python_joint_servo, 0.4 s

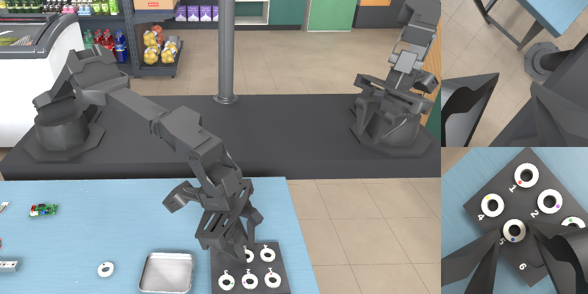R joints 46 54 40 7 66 158, 493 6 21, 15 31 -94, 91 -42 0, 33. L joints 34 -16 121 8 63 147, 300 278 140, 11 -23 -97, -90 -44 0, 38. Camera 872 -45 488, -84 2 -55, 2 100 0
right.servo_j([0.797, 0.948, 0.705, 0.122, 1.159, 2.765])
right.gripper.move(0.033)
left.servo_j([0.590, -0.286, 2.119, 0.147, 1.093, 2.558])
left.gripper.move(0.038)

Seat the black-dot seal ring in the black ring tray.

right.servo_j([0.797, 0.947, 0.705, 0.122, 1.171, 2.767])
right.gripper.move(0.038)
